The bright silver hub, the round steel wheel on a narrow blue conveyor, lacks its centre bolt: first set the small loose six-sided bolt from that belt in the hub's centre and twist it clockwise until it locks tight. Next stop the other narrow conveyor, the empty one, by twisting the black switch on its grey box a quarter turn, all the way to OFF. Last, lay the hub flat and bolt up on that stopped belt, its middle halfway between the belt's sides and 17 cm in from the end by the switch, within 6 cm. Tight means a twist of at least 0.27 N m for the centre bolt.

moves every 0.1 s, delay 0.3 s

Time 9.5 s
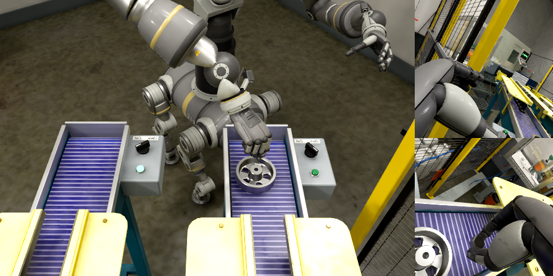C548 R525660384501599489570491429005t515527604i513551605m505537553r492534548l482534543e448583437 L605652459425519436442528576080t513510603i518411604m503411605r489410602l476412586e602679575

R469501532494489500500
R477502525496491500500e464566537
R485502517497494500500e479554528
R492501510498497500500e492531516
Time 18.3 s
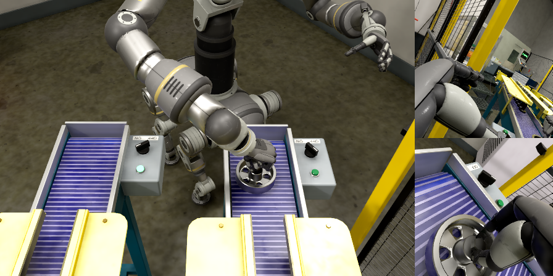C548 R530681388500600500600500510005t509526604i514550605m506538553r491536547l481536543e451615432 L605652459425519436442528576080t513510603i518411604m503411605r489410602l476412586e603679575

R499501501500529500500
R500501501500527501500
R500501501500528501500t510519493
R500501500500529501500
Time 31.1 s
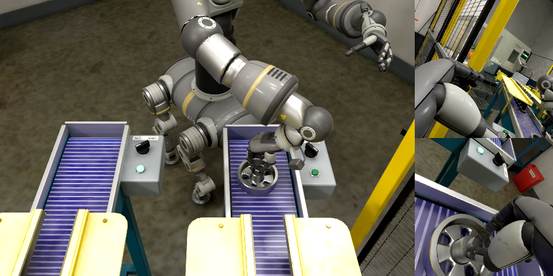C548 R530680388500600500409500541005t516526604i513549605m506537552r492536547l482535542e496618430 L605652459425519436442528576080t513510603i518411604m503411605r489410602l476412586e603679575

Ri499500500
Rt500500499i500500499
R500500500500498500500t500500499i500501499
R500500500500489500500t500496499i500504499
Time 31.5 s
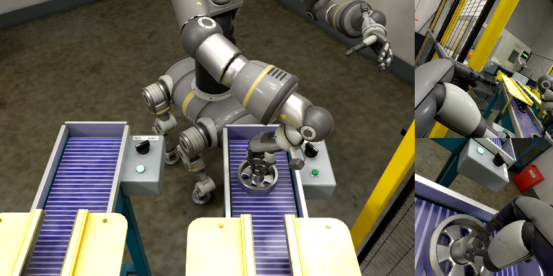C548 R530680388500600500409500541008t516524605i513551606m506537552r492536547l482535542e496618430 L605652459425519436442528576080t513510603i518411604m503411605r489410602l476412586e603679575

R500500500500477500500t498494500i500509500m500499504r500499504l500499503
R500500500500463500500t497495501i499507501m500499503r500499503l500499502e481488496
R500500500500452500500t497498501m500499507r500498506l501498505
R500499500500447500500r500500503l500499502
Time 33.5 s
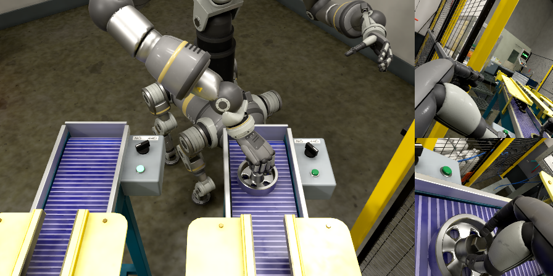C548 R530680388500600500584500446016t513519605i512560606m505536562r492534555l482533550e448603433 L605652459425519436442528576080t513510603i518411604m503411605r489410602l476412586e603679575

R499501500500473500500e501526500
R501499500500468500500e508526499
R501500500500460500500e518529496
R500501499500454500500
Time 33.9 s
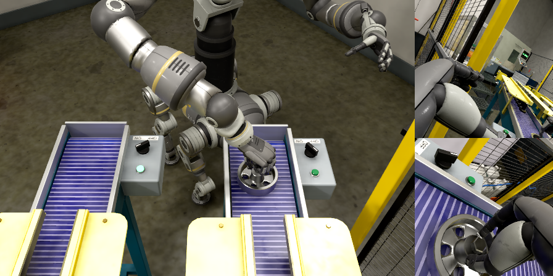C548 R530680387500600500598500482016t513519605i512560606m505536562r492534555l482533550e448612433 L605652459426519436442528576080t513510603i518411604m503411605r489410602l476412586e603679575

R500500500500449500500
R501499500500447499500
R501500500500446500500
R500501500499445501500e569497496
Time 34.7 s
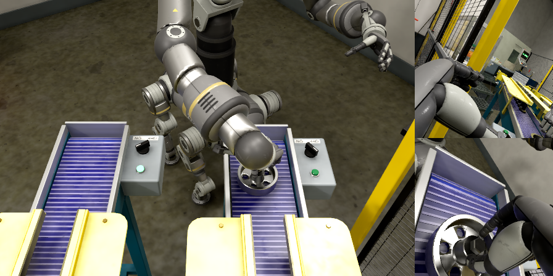C548 R530681387501600500527499596016t513519605i512560606m505536562r492534555l482533550e489622429 L605652459426519436441528576080t513510603i518411604m503411605r489410602l476412586e603679575

R499499499499486501500
R500499500
R499499499499499501500
hold
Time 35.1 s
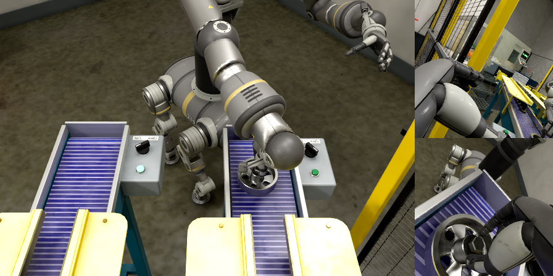C548 R531680387501600501484499599016t513519605i512560606m505536562r492534555l482533550e505622433 L605652459425519436442528576080t513510603i518411604m503411605r489410602l476412586e603679575

hold
R499500499500505500500t500503500i501495500
R499500499500510500500t500505500i501493500
R500501499500512500500t500505500i501493500
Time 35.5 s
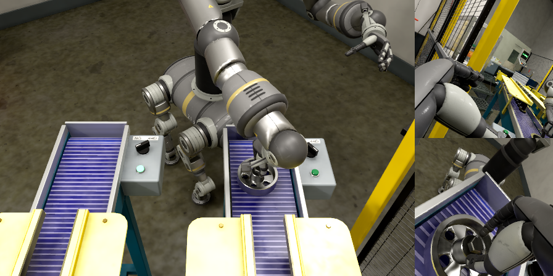C548 R531680387500600500482500598016t513519605i512560606m505536562r492534555l482533550e505622433 L605652459426519436441528576080t513510603i518411604m503411605r489410602l476412586e603679575

R500500500500511500500t499505500i500493500
R500500500500507500500t500504500i500496500
Rt500504500i500499499
Rt500505500
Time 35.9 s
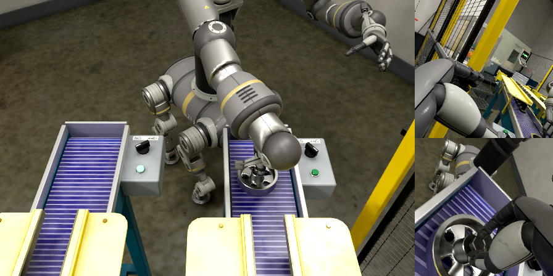C548 R530680387500600500496500600009t513524605i513554606m505536562r492534555l482533550e503622432 L605652459425519436442528576080t513510603i518411604m503411605r489410602l476412586e603679575

Rt501506498i502489497
Rt502517494i504477492m500500498r500500498l500500498
Rt503527487i506467484m500500497
Rt504530485i507466482r500500497
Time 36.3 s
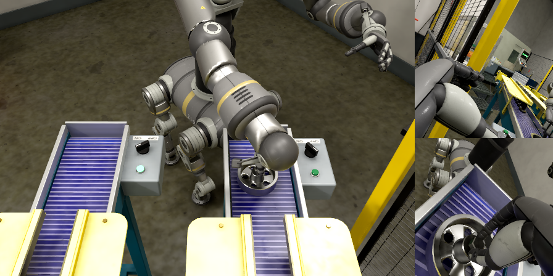C548 R530680387500600500500500600005t513527605i513553606m505536562r492534555l482533550e501622431 L605652459425519436442528576080t513510603i518411604m503411605r489410602l476412586e603679575

R500500499500501500500m500500497l501500498
Rr500500498
R500500500500502500500m500500497r500500498l501500498
R500500500500510500500r500500498l500500498
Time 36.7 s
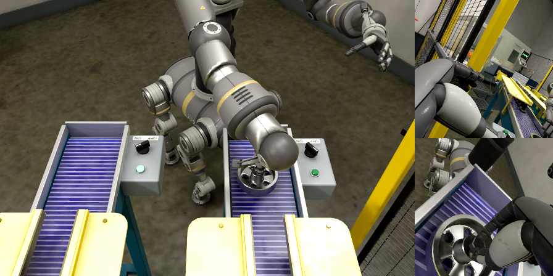C548 R530680387500600500500500600003t513528604i513551606m505536560r492534553l482533548e500622431 L605652459425519436442528576080t513510603i518411604m503411605r489410602l476412586e603679575

R500500499500522500500e470497493
R500501499500536500500m500500497r500500498l500500498
R500501500500547500500
R499500500500552500500t509531485r499500498l500501498e431498500
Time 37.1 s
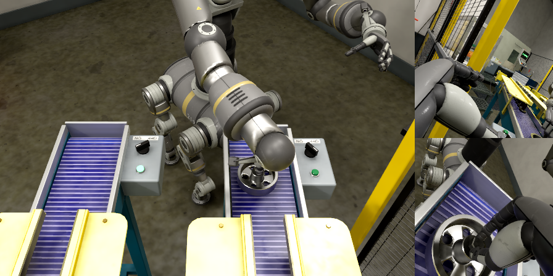C548 R530680387500600500512500599003t512528604i514551606m505537557r492534551l483533546e498622431 L605652459425519436442528576080t513510603i518411604m503411605r489410602l476412586e603679575

R500500499500553500500
R500500500500554499500t513531485m500501499r500501499
R500500500499553499500e447491512
R500500500499548499500t515531484i505470483m500501499r500501499l500501499
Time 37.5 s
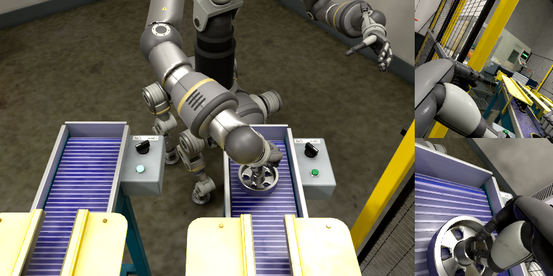C548 R530680387499600500573501569003t506528604i514549606m505537554r492534549l482534544e473621428 L605652459425519436442528576080t513510603i518411604m503411605r489410602l476412586e603679575

R500500500500544500500e473477507
R500500500500539500500e485469503
R499500500500532500500t516531484i505471483r500501499
R499500501500528499500e496481501
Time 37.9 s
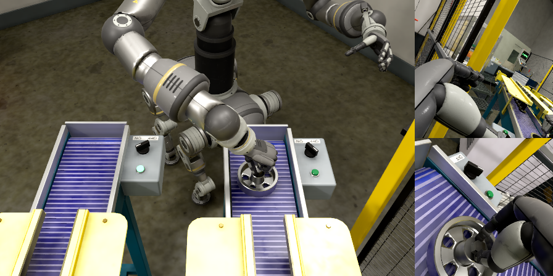C548 R530680387499600500600501493003t505528603i514549606m505538553r492535547l482535543e450615433 L605652459425519436442528576080t513510603i518411604m503411605r489410602l476412586e603679575

R499500501500527500500t517532484
R500500501500527500500e503485499
R500500501500528500500
R501500501500528500500
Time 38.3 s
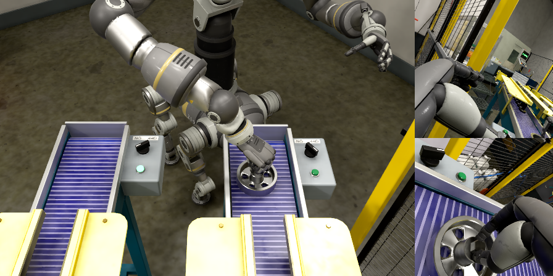C548 R530680387500600500589500455004t507527604i514549606m505538553r492536547l482535542e447608433 L605652459425519436442528576080t513510603i518411604m503411605r489410602l476412586e603679575

R501500500500529500500i506471484
R500500499500536500500
R500500499500544500500t503533483i506472485e520503493
R501500500500550500500
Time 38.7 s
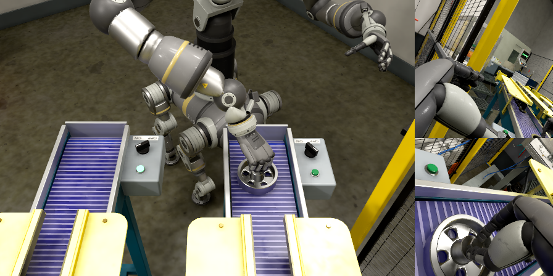C548 R530680387500600500559500419005t519526604i513549605m505538553r492536547l482535542e449605433 L605652459425519436442528576080t513510603i518411604m503411605r489410602l476412586e603679575

R502500500500552501500t498532484
R501500500500553501500e542503490
R501500499500553500500t498531484i507471484
R500499499500553500500
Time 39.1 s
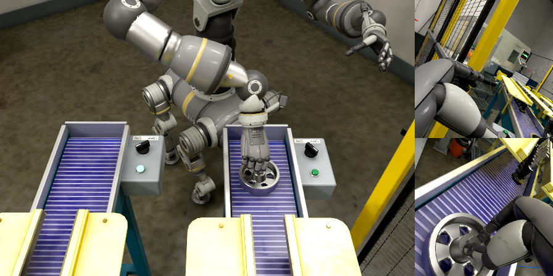C548 R530680387500600500502500400003t522527604i513549606m505538553r492536547l482535542e456606430 L605652459425519436442528576080t513510603i518411604m503411605r489410602l476412586e603679575

R500500500500554501500e542509497
R500500501501554501500t498531485
R500500501501553500500
R500499500500552500500e534513504
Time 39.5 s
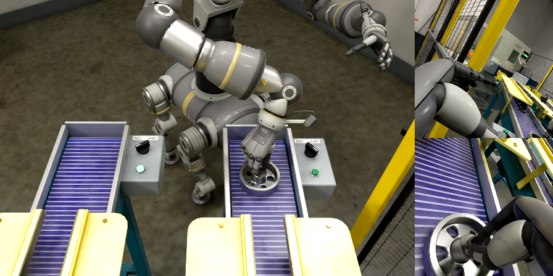C548 R530680387500600500423500436004t520527604i513549606m505538553r492536547l482535542e478610427 L605652459425519436442528576080t513510603i518411604m503411605r489410602l476412586e603679575

R499499500500552500500t498531484i507470483
R500500500500545500500
R500500500500535500500
R500500501500521500500
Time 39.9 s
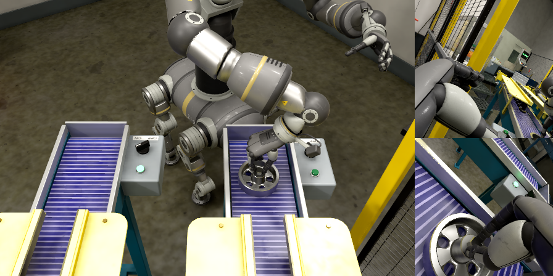C548 R530680387500600500401500510004t517527604i513549606m505538553r492536547l482535542e492616429 L605652459426519436442528576080t513510603i518411604m503411605r489410602l476412586e603679575

R500500501500508500500
hold
hold
Rt503523491i504478490
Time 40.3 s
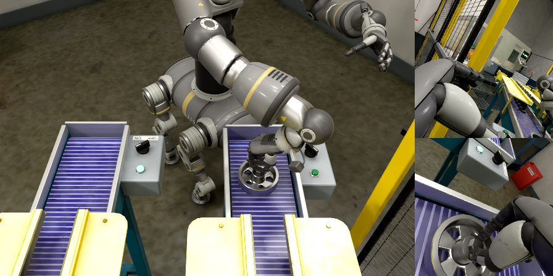C548 R530681387500600500410500544005t512526604i513549606m505538553r492536547l482535542e498619430 L605652459425519436442528576080t513510603i518411604m503411605r489410602l476412586e603679575

Rt501507498i501493498
Rt500499500i500501500
hold
hold
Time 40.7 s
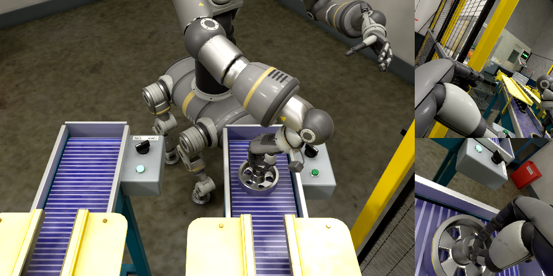C548 R530681387500600500410500544005t512526604i514549606m505538553r492536547l482535542e498619430 L605652459425519436442528576080t513510603i518411604m503411605r489410602l476412586e603679575

R500500500500498500500t500500499i500500499
R500500500500489500500t500497499i499503499
R500499500500478500500t500494499i499508499m500500502r500499503l500499501e490491497
R500499499499465500500t500494500i499510499m500500504l500498504
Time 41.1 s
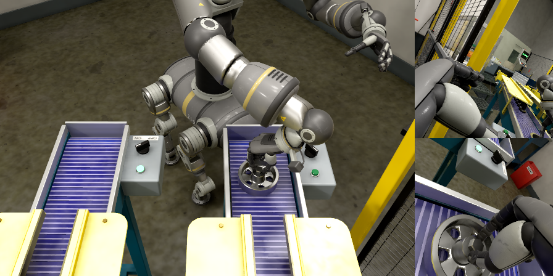C548 R530681387500600500410500543008t512524604i513551606m505538553r492536547l482535542e498619430 L605652459425519436442528576080t513510603i518411604m503411605r489410602l476412586e603679575

R500500500500455500500t500497501i500506500m500499504r500499506l500499503
R500501500500450500500t500500501i500501501m500499506r500499504l501499505
R500500499500449500500m500499506e468484496
R500499500500449500500m500500502r500500502l500500503
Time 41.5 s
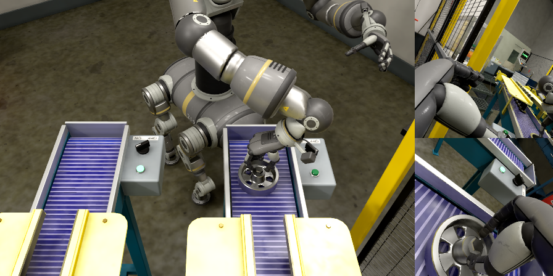C548 R530680387500600500400500504018t512518604i512559605m505538556r492535549l482533545e493616429 L605652459425519436442528576080t513510603i518411604m503411605r489410602l476412586e603679575

R500499501500450500500m500500502
R500500500500450500500r500500502l500500501e462490502
R500500500500449500500m500500502
R501500500501449500500e460493507
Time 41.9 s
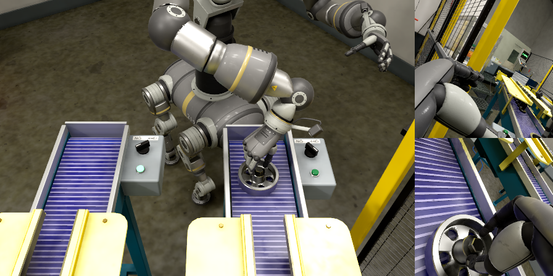C548 R530680387500600500426500433017t512519605i512559606m505536561r492534553l482533549e479610427 L605652459425519436442528576080t513510603i518411604m503411605r489410602l476412586e603679575

R500500500501449499500l500500501
R500500500500449499500e464496510
R500501500500451500500
R500500499500458500500e481494506
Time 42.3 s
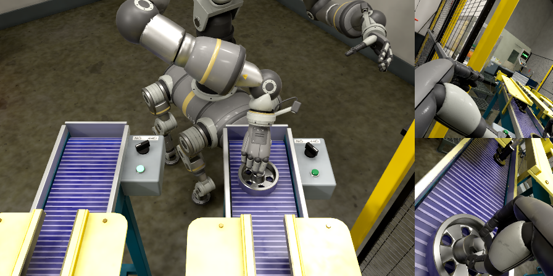C548 R531680387500600500504500400016t512519605i512559606m505536562r492534555l482533550e458607430 L605652459425519436442528576080t513510603i518411604m503411605r489410602l476412586e603679575

R500500499501465499500e490491504
R500500499501468499500
R500499499500470499500
R499500499500473500500
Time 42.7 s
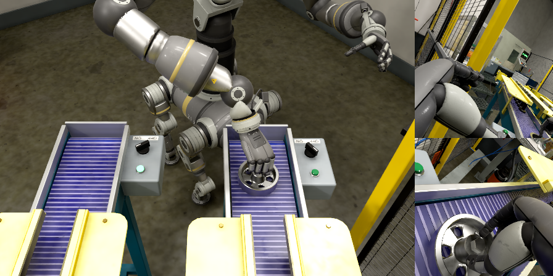C548 R531681387499600501564501423016t512519605i512559606m505536562r492534555l482533550e450604433 L605652459425519436442528576080t513510603i518411604m503411605r489410602l476412586e603679575

R501499498499475500500e498511500
R501500500499475500500e497521500
R499501500500472500500e499527500
R500500500500467500500e505530499
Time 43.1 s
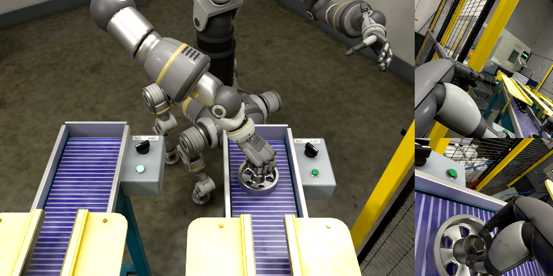C548 R531680386500600500589500455016t512519605i512559606m505536562r492534555l482533550e449605433 L605652459425519436441527576080t513510603i518411604m503411605r489410602l476412586e603679575

R500500500500464500500
R500500500500459500500
R501499500500453500500
R501500501500458500500
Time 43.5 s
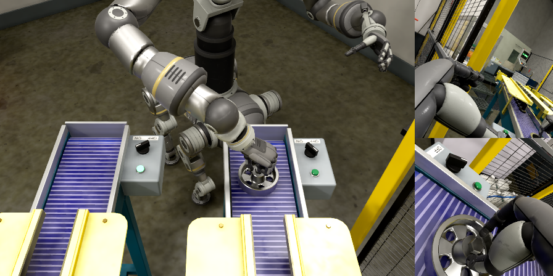C548 R531680387500600500600500500016t512519605i512559606m505536562r492534555l482533550e451616432 L605652459426519436442528576080t513510603i518411604m503411605r489410602l476412586e603679575

R501500500500468500500
R500500500500481500500
hold
hold
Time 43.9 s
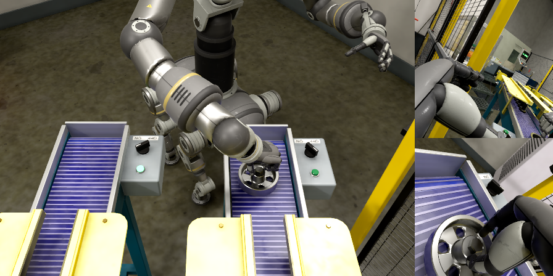C548 R531680387500600500585500552016t512519605i512559606m505536562r492534555l482533550e462620430 L605652459425519436441528576080t513510603i518411604m503411605r489410602l476412586e603679575

hold
R499500500500499500500t500503500i500495500
R499501500500498500500t500506500i500493500
R499501500500498500500i500493500
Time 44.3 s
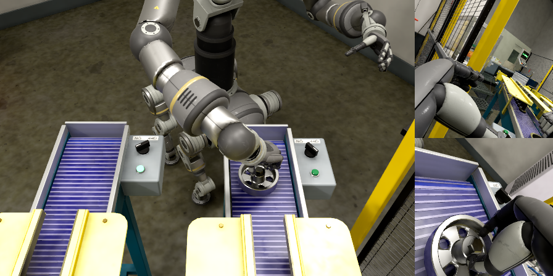C548 R531680387500600500579500562016t512519605i512559606m505536562r492534555l482533550e468621429 L605652459426519436442528576080t513510603i518411604m503411605r489410602l476412586e603679575

Rt500505500i501492500
Rt500505500i501493500
Rt500505500i500498499
Rt501507498i502489497l500500499
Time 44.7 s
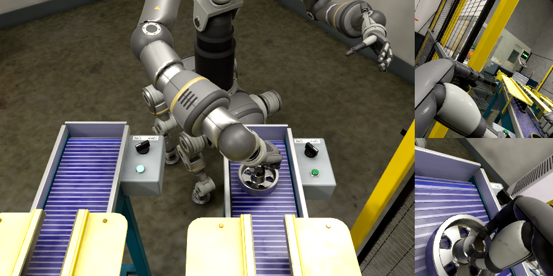C548 R531680387500600500577500564008t512524605i513553606m505536562r492534555l482533550e468621429 L605652459425519436442528576080t513510603i518411604m503411605r489410602l476412586e603679575

Rt502519493i504478491m500500498r500500498l500500498
Rt504529486i507468483m500500497l501500498
R500500500500501500500t504530485i507466481r500500497l501500498
Rt504531485i507466481m500500497l501500498
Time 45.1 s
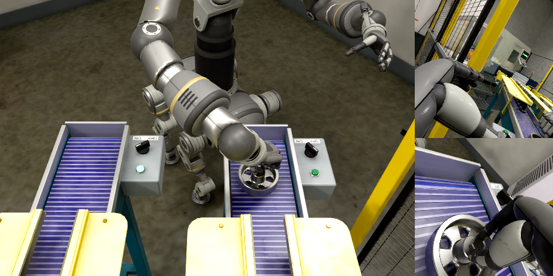C548 R531680387500600500577500564005t512526605i513551606m505537562r492534555l482533550e468621429 L605652459425519436442528576080t513510603i518411604m503411605r489410602l476412586e603679575

R499500500499502500500r500500498
R499500500500511500500m500500497r500500498l500500498
R499500499500522500500r500500498l500500498
R499500499500537501500
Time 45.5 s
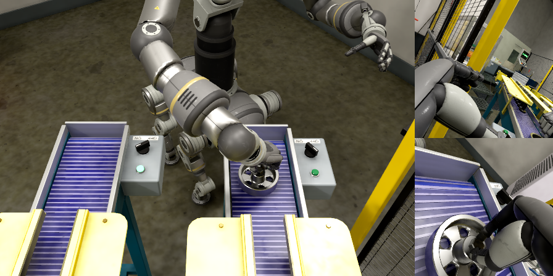C548 R531680387500600500578500563004t513527604i513550606m505537559r492534552l483533547e468621429 L605652459425519436442528576080t513510603i518411604m503411605r489410602l476412586e603679575

R499500499500547501500m500500497r500500498l500500498e460487509
R500500500499545500500t509531485
R500500500499538499500t513531484r499501498l500501499e477483507
R500500500500534499500
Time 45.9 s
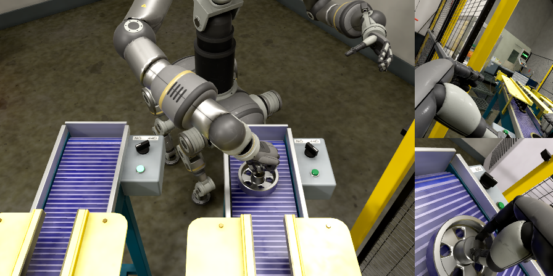C548 R531681387499600500599501517003t506527604i514549606m506537556r492534550l482533545e454618432 L605652459425519436442528576080t513510603i518411604m503411605r489410602l476412586e603679575

R499499500500532500500t518532485i505471483m500501499l500501499
R500499500500531500500t519532485r500501499l500501499
R501499501500530500500t520533484m500501499e499488500
R501499501500530500500
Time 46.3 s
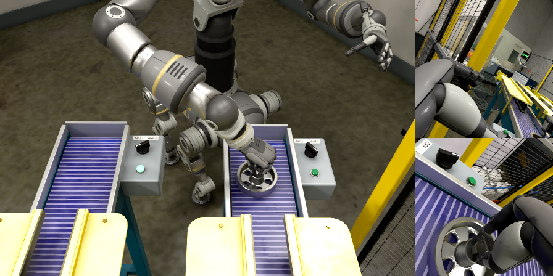C548 R530681386499600500593501464002t502527603i515546605m506537554r491534548l482534544e447612434 L605652459425519436442528576080t513510603i518411604m503411605r489410602l476412586e603679575

R500500501500532500500t521533483r500501500
R500499500500535500500
R501499499500538500500t522534483
R501500500500545500500e522503492
